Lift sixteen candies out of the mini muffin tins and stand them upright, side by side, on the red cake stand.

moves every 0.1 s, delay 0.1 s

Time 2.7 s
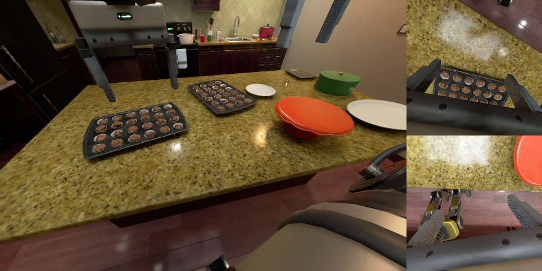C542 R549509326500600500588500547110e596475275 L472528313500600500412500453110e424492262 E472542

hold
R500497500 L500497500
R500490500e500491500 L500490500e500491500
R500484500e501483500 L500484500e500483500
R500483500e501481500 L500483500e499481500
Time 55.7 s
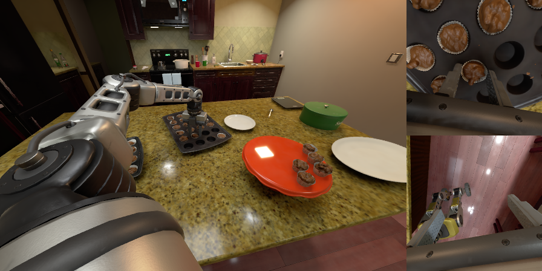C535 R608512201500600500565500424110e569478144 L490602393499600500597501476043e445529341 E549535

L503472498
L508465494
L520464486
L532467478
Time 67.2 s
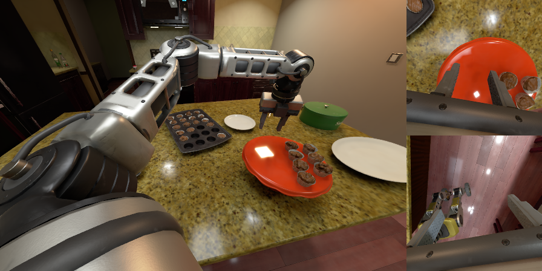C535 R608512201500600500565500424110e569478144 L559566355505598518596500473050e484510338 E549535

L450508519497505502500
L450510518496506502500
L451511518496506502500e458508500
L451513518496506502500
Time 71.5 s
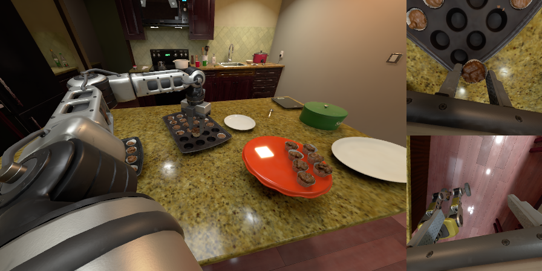C535 R608512201500600500565500424110e569478144 L495579369500600501587500450043e431526335 E549535

L536484467500494500500
L537485467499494500500
L537485467499494499500
L537486467500493499500
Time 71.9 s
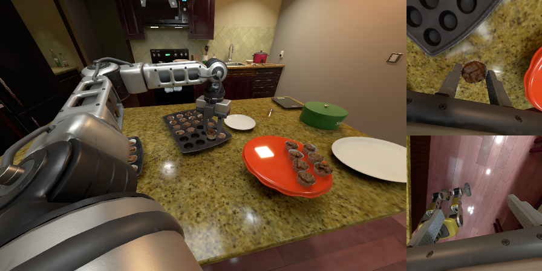C535 R608512201500600500565500424110e569478144 L511571355499600500591501458043e441520338 E549535

L537487466500493500500e531480504
L537488466499494500500
L537489467499494500500
L538492466500495499500
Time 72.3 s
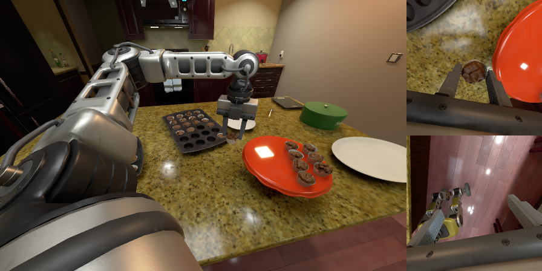C535 R608512201500600500565500424110e569478144 L527565340500600500595501468043e455512340 E549535

L538494466500495499500
L538497466500496500500
L537503466500497500500e543490492
L535513468e540495491
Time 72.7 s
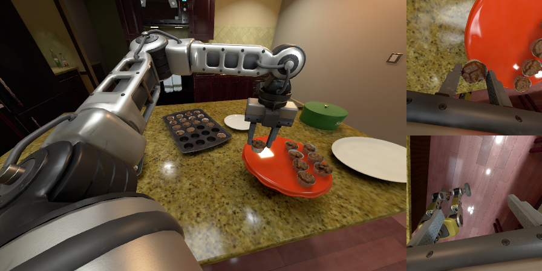C535 R608512201500600500565500424110e569478144 L544563325500600500597501475043e474507339 E549535

L531523472499499499500e536503492
L521528481
L511527491
L504521497500500500500
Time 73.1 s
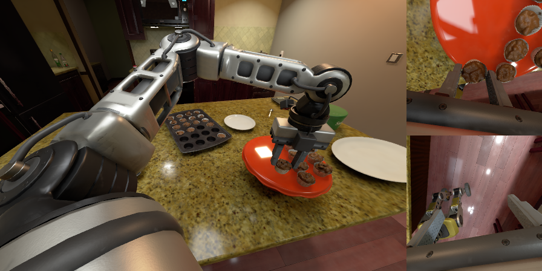C535 R608512201500600500565500424110e569478144 L557571313500600500597500477043e489508336 E549535

L501513499
L500505500
hold
hold
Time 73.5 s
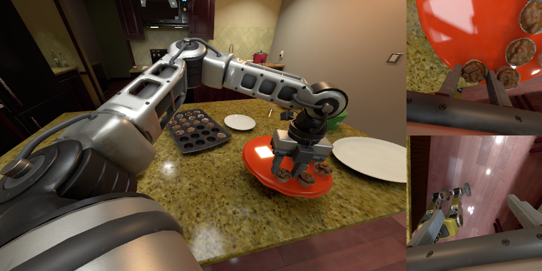C535 R608512201500600500565500424110e569478144 L558578312500600500597500477043e492510336 E549535

L500501500500500500507
hold
hold
hold
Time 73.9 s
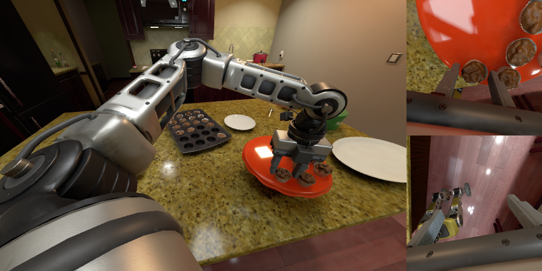C535 R608512201500600500565500424110e569478144 L558578312500600500597500477050e492510336 E549535

L499498501
L499491502
L498483506
L493478516
L488478528
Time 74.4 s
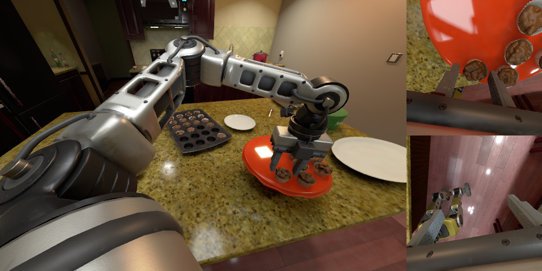C535 R608512201500600500565500424110e569478144 L558574313500600500597500477050e490509336 E549535

L484484538501502500500
L481490544503504499500
L480496547504506499500
L480499549504507499500
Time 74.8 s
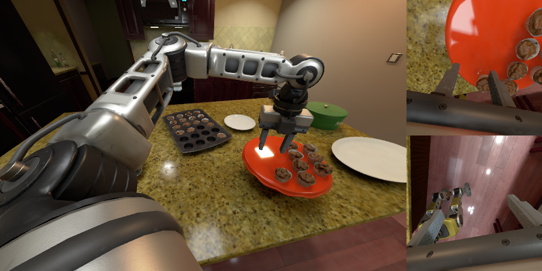C535 R608512201500600500565500424110e569478144 L551567328501600502597500474050e479509339 E549535

L480502549505507499500e476505504
L481505548505508499500e477505503
L481506548506509498500e478508503
L481508548506510497500e478511503
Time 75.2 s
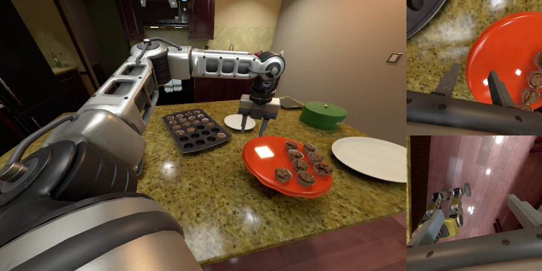C535 R608512201500600500565500424110e569478144 L542567350503600508593500463050e469511341 E549536

L482509547506510497500e480511502
L482510547506510497500e482510501
L482512547506510497500e482510500
L481513546506511497500
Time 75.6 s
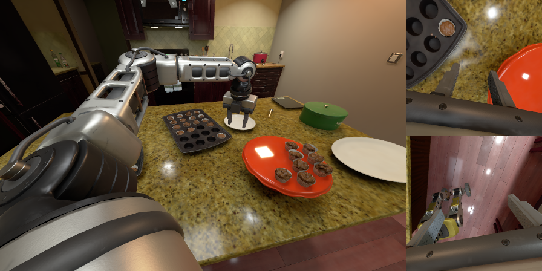C535 R608512201500600500565500424110e569478144 L533572373510598516585500448050e458517342 E549535

L481514545506511496500
L481515545505510496500
L481515545505509496500
L481516544505509496500
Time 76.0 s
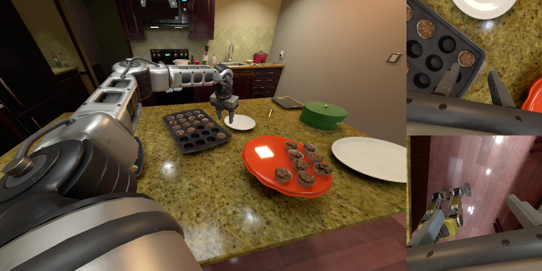C535 R608512201500600500565500424110e569478144 L526578391518596521577500436050e454521342 E549535

L481517543504508497500
L482518543503507497500
L484519539503505497500
L486519534502504498500
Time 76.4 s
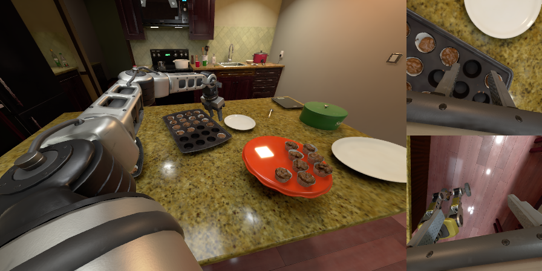C535 R608512201500600500565500424110e569478144 L517585411526594524569499428050e456527343 E549535

L490518524
L494515515501501500500
L498509507
hold
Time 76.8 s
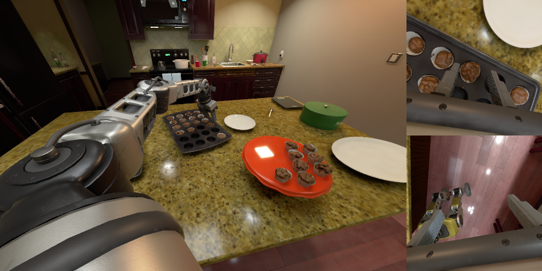C535 R608512201500600500565500424110e569478144 L512593422528593524566499425050e465533344 E549535

hold
L499499500
L499502500
L500512501
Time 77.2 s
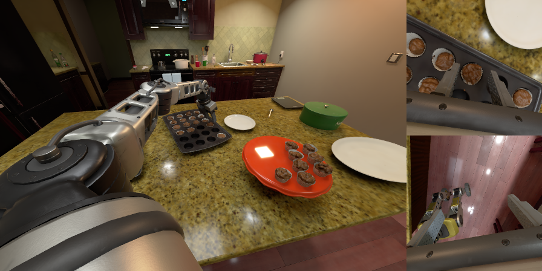C535 R608512201500600500565500424110e569478144 L512594422528593525566500425050e466534344 E549535

L501522501
L501519500
L500509500500500500497
L500503500500500500496
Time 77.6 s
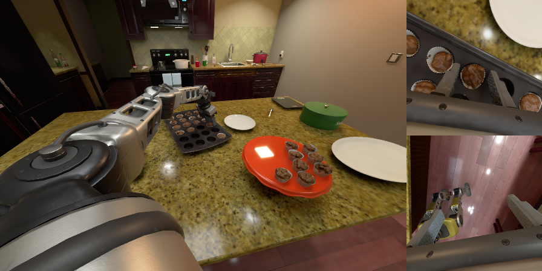C535 R608512201500600500565500424110e569478144 L512601422528593525566500425050e468537343 E549535

hold
L500501500500500500497
hold
L500501500500500500497
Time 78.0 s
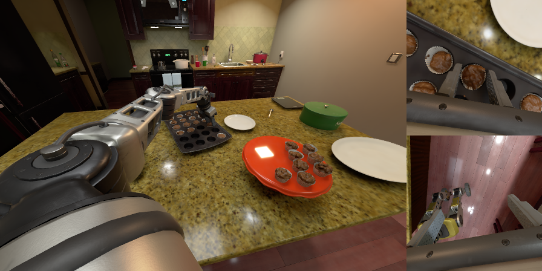C535 R608512201500600500565500424110e569478144 L512601422528593525566500425043e468538344 E549535

hold
hold
hold
L500494500
L500485500
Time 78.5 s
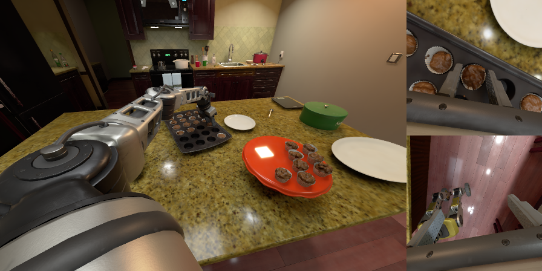C535 R608512201500600500565500424110e569478144 L512601422528593525566500425041e468538344 E549535

L502473499
L506466495500499500500
L517467485500498500500
L527471476500496500500e488478499
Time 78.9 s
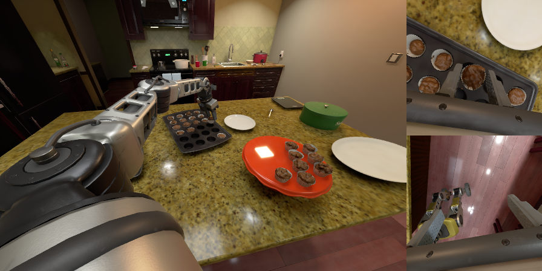C535 R608512201500600500565500424110e569478144 L514589421528593525567500426041e465532344 E549535

L533474471500493500500e493479498
L535478469500491500500e500481498
L536481468500490500500
L536481468500489500500
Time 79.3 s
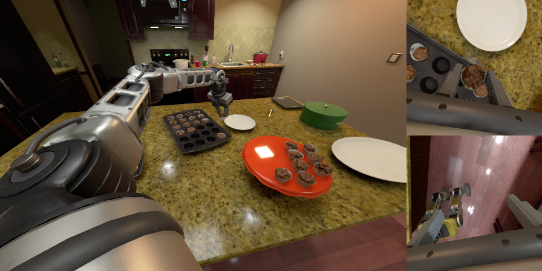C535 R608512201500600500565500424110e569478144 L529578408525593528575500433041e462523343 E549535

L536482469499488500500
L536483468499488500500
L536484468500488500500
L536485468500488500500
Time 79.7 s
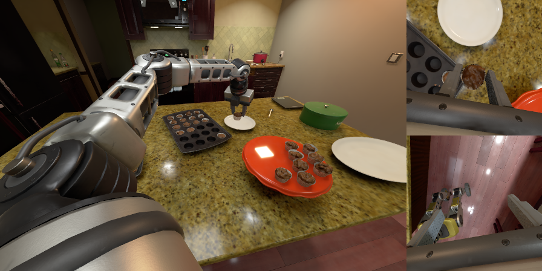C535 R608512201500600500565500424110e569478144 L545570394519593532585500448041e469517342 E549535

L537485468500488499500
L537486467500488500500
L536488467499489500500
L537490467499490500500e538488484
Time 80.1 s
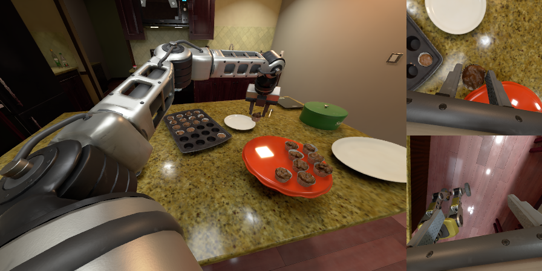C535 R608512201500600500565500424110e569478144 L561564379513593535593501464041e483512339 E549535

L538494467500491500500e539492482
L538498467500493500500
L534511469500495500500
L530523473
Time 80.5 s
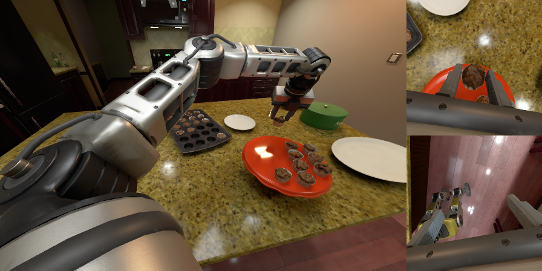C535 R608512201500600500565500424110e569478144 L577563365509593536597500476041e500509332 E549535

L520530482
L510529492
L503521498
L501512499
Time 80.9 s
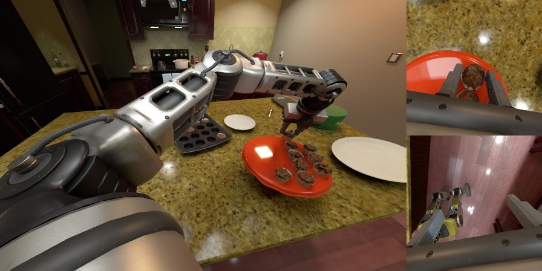C535 R608512201500600500565500424110e569478144 L585575358508593536597501477041e509515328 E549535

L500505499
hold
hold
L500500500500500500508
hold
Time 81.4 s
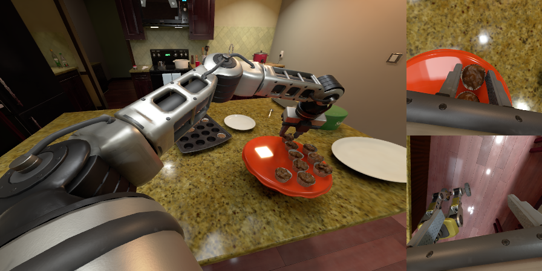C535 R608512201500600500565500424110e569478144 L585577358508593537597500477041e509516328 E549535

hold
hold
L500499500
L498491501
L495482502
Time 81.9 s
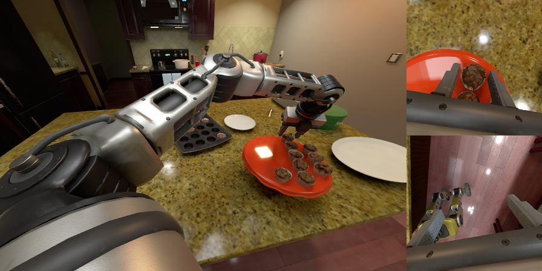C535 R608512201500600500565500424110e569478144 L585576358508593537597501477049e509516328 E549535

L484477506
L472477511
L460484516499501500500
L453493518497502501500
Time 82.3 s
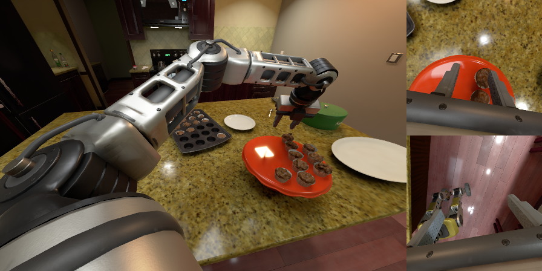C535 R608512201500600500565500424110e569478144 L576567361509593537597500476049e502511331 E549535

L451500519496503501500
L451504519496504501500e453500514
L451507519495504502500
L452508519494505502500
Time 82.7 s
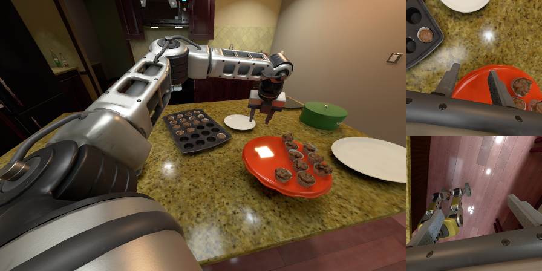C535 R608512201500600500565500424110e569478144 L554567370509595531596500471049e481510339 E549535

L452511519494505502500
L452511519494505502500
L452512518494506503500
L452513517494506503500
